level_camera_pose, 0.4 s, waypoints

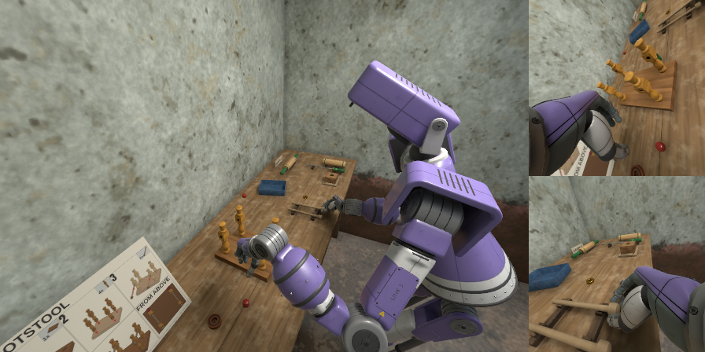R 285 790 999, -63 72 31, 44 0 90, 16, tips 15 29 124, 23 62 126, 6 60 125, -10 40 60. L -82 630 513, -29 95 -11, 35 0 -94, 41, tips 15 -19 124, 23 -75 125, 7 -75 125, -10 -40 66. Base. Camera 1583, -2 50 87, 100 4 0
R571698500437572531544500590016t500500500i500500500m500500500r500500500 L479657378471595489535500406041t500500500i500500500m500500500r500500500 B500500500

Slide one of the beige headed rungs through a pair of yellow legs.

R566685500434571525536500593001t502522493i498488496m500489495r500501497 Li500501500
